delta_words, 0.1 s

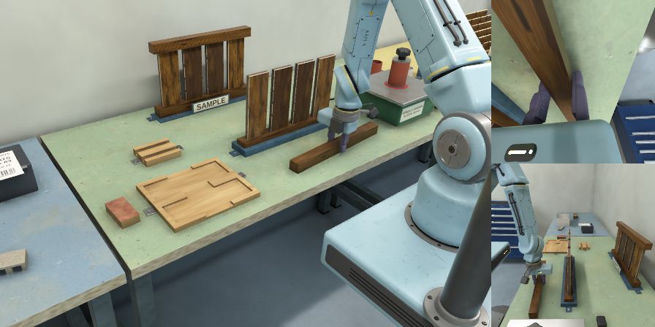R 269 575 1001, 1 100 0, 66 0 -75, 29. Base. Camera 592, 1 53 84, 100 -2 0

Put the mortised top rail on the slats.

R up 7 close 29 B500500500
